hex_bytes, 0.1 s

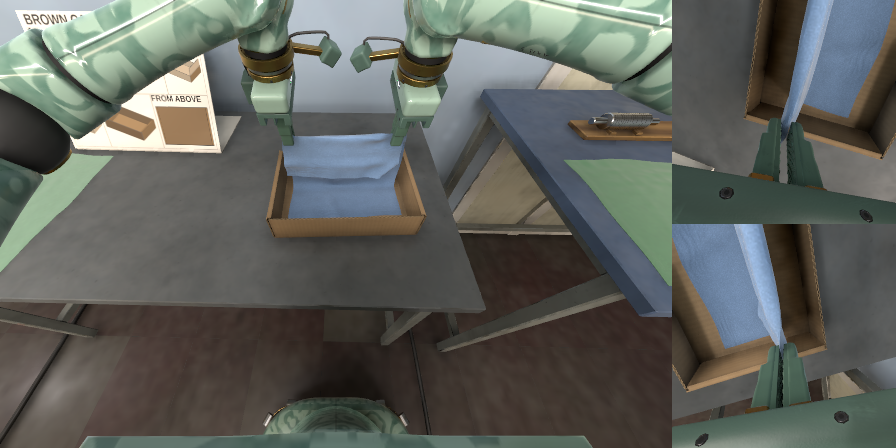R 117 255 387, -1 98 20, -3 -20 98, 2. L -91 248 383, 0 98 20, 2 20 -98, 8. Base. Head 0 54. Camera 398, 0 81 58, 100 0 0

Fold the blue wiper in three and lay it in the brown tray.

80182F8518177FF801FFF7FF7CF8517ED7FD800F5C800800800800800
